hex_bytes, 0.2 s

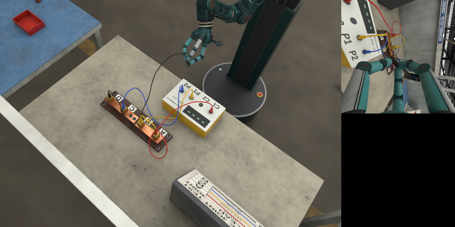R 116 954 776, -51 43 -74, -72 -69 10, 13, tips 0 -25 152, 9 5 149, -8 5 149. Base. Camera 1228, 3 89 46, 100 -4 0

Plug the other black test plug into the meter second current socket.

97B7038CC86B799687FFF800800800800800800800800800800800800
